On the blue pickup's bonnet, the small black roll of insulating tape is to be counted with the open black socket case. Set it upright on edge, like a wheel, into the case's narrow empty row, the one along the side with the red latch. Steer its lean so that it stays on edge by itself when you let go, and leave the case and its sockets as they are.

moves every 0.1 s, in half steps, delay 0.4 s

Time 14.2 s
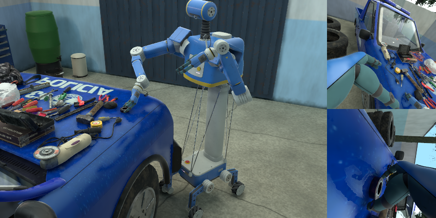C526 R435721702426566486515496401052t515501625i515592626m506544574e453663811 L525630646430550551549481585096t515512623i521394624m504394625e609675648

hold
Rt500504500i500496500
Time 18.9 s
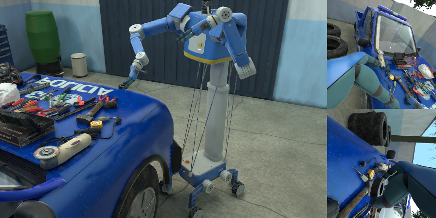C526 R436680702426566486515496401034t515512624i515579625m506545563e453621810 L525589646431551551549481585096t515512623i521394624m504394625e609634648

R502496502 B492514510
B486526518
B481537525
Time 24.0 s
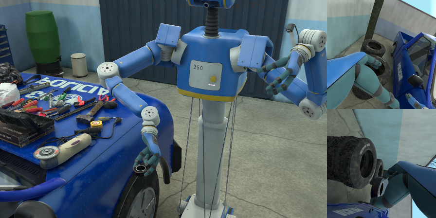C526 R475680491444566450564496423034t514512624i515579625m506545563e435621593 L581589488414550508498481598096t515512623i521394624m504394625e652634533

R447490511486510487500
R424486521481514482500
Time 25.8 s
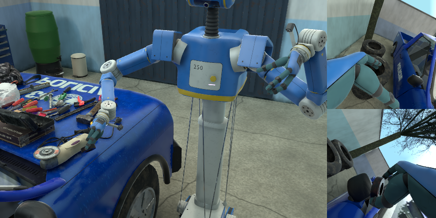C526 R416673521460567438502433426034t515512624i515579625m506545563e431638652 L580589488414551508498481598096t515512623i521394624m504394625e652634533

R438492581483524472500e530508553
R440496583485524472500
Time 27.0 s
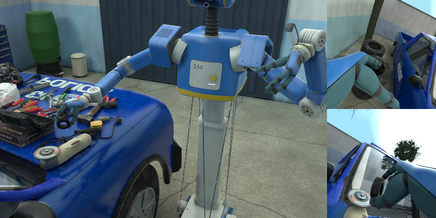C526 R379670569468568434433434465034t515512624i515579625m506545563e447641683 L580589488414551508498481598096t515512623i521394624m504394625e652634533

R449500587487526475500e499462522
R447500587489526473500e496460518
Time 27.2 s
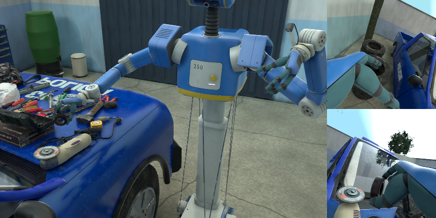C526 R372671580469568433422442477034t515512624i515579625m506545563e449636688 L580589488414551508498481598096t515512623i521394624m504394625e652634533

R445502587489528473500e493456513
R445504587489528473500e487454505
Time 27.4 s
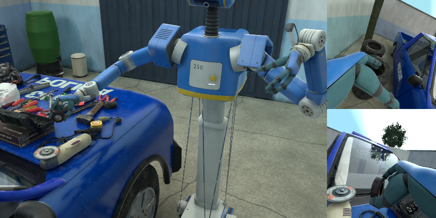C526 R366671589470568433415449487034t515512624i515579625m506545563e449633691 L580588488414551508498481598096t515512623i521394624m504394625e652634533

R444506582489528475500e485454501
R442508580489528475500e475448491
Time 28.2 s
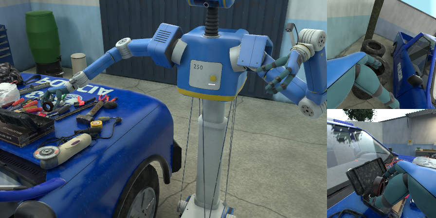C526 R344674621470568433405482525034t515512624i515579625m506545563e444616692 L580588489414551508498481598096t515512623i521394624m504394625e652634533

R456512515
R466510507502502500500
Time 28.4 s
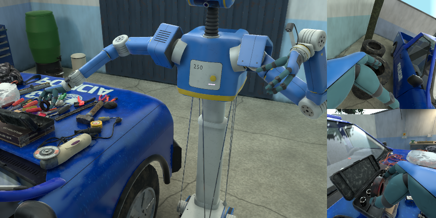C526 R336676628470568433407494535034t515512624i515579625m506545563e438610686 L580588489414551508498481598096t515512623i521394624m504394625e652634533

R475508503
R487502501
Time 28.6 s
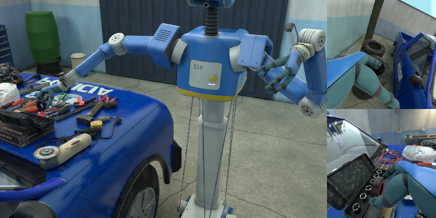C526 R330679631470568433409500540034t515512624i515579625m506545563e434608680 L580588488414551508498481598096t515512623i521394624m504394625e652634533

R498496502
hold
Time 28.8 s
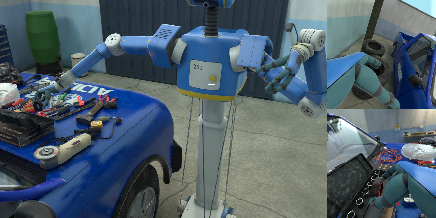C526 R326679632470568433409501541034t515512624i515579625m506545563e432608677 L580588488414551508498481598096t515512623i521394624m504394625e652634533

hold
hold
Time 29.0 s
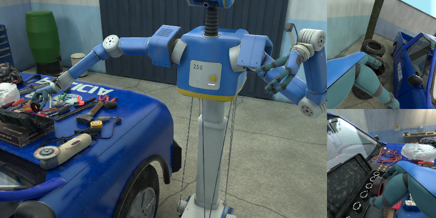C526 R322681632470568433409500541034t515512624i515579625m506545563e430609672 L580588489414551508498481598096t515512623i521394624m504394625e652634533

hold
hold
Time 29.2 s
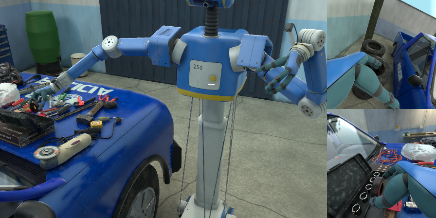C526 R322681632470568433409500542034t515512624i515579625m506545563e430609671 L580588488414551508498481598096t515512623i521394624m504394625e652634533

R506496499
R509496498
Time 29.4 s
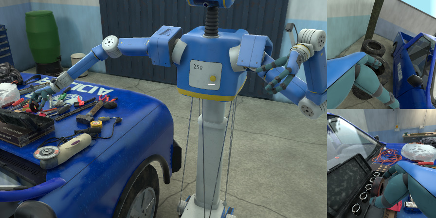C526 R322681632470568434409500542034t515512624i515579625m506545563e430609671 L580588489414551508498481598096t515512623i521394624m504394625e652634533

hold
hold
hold
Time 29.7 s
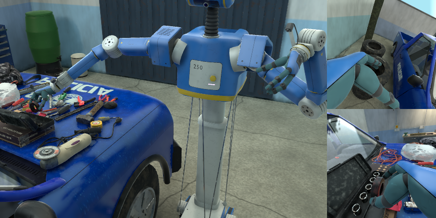C526 R322681632470568434409500542034t515512624i515579625m506545563e430609672 L580588489414551508498481598096t515512623i521394624m504394625e652634533

hold
R500508498
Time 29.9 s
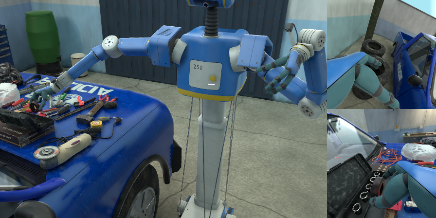C526 R323681631470568434409500542034t515512624i515579625m506545563e430609672 L580589489414551508498481598096t515512623i521394624m504394625e652634533

R499522494
R498534491t500517498
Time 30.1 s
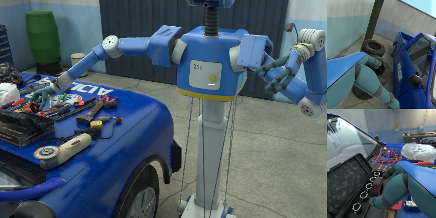C526 R323681632470568434409500542034t515512624i515579625m506545563e430609672 L580588489414551508498481598096t515512623i521394624m504394625e652634533

R500536492
R499534494
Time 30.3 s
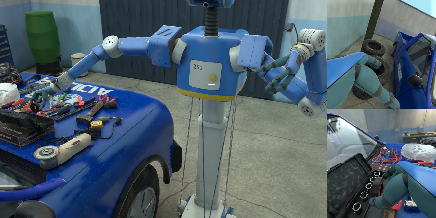C526 R323682631470568434409500542034t515512624i515579625m506545563e430610672 L580588489414551508498481598096t515512623i521394624m504394625e652634533

R501528496
R502524498
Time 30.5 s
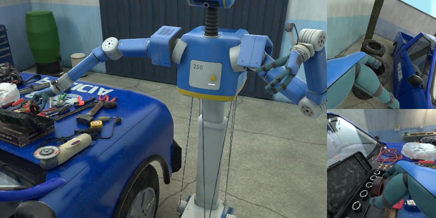C526 R322686630470568434409500541034t515512624i515579625m506545563e430614670 L580588489414551508498481598096t515512623i521394624m504394625e652634533

R504518501
R504512501
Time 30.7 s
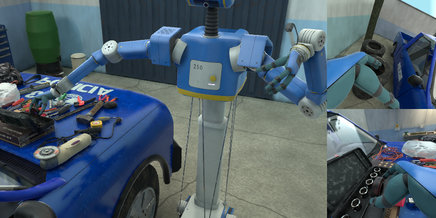C526 R322690630470568434409500541034t514512624i515579625m506545563e429617668 L580588489414551508498481598096t515512623i521394624m504394625e652634533

R504506501
R504502501
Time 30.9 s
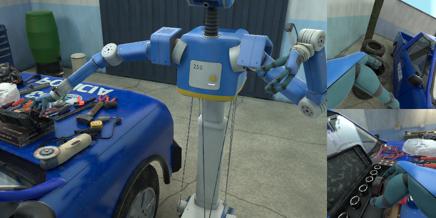C526 R322693629470568433409500541034t514512624i515579625m506545563e429620666 L580588489414551508498481598096t515512623i521394624m504394625e652634533

hold
R504500501500498500500
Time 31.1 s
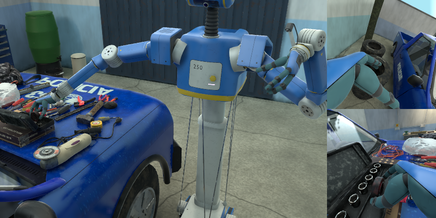C526 R322695629470568434409500542034t514512624i515579625m506545563e429622666 L580588489414551508498481598096t515512623i521394624m504394625e652634533

hold
hold
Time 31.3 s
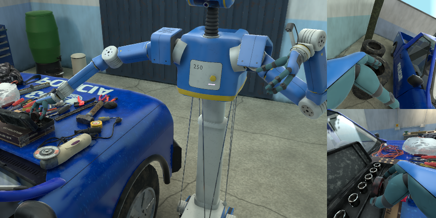C526 R322695629469568434409500542034t514513624i515579625m506545563e429622665 L580588489414551508498481598096t515512623i521394624m504394625e652634533

hold
Rt501516498i501485498
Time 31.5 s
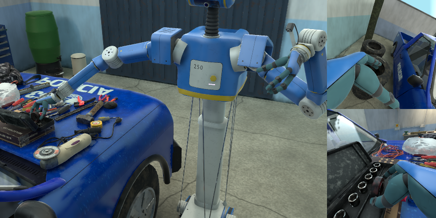C526 R322695629469568434409500542034t514513624i515579625m506545563e429622665 L580589489414551508498481598096t515512623i521394624m504394625e652634533

Rt501507500i501493500
Rt500499500i500501500
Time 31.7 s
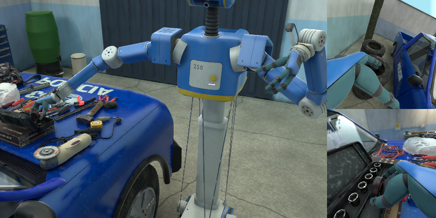C526 R322695629470568433409500541034t514513624i515579625m506545563e429622665 L580589489414551508498481598096t515512623i521394624m504394625e652634533

Rt500497500i500502500
R502500500t500495500i500504500
Rt500488500i500513500m500499504
Rt500484500i500518500m500498507
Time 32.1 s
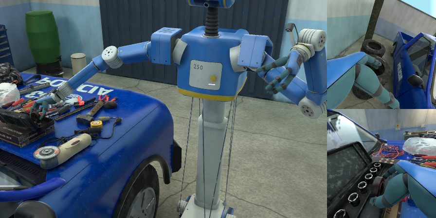C526 R322695629470568433409500541035t515512624i516580626m506545563e429622665 L580589489414551508498481598096t515512623i521394624m504394625e652634533

Rt501488500i500513500m500498508
Rm500500506
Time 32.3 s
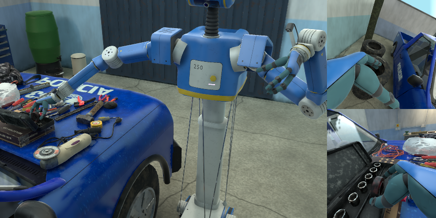C526 R322695629470568433409500541038t514510624i515581626m506545563e429623665 L580588489414551508498481598096t515512623i521394624m504394625e652634533

Rt501499500m500501505
hold
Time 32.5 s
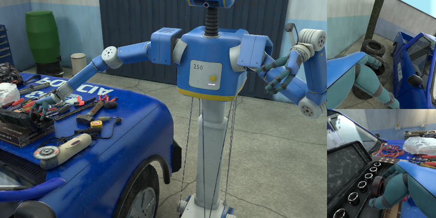C526 R322695629470568433409500541043t514507624i515585626m506545563e429623665 L580588489414551508498481598096t515512623i521394624m504394625e652634533

Rt500501500
hold
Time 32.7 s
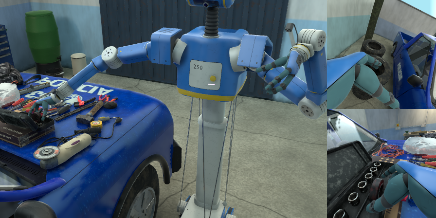C526 R322695629470568433409500541060t515495624i515599626m506543570e429623665 L580588489414551508498481598096t515512623i521394624m504394625e652634533

R505490505
R508480510
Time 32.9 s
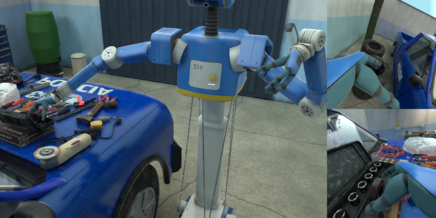C526 R322695629470568433409500541061t515495624i515598626m506543573e429623665 L580588489414551508498481598096t515512623i521394624m504394625e652634533

R511466517
R514456523
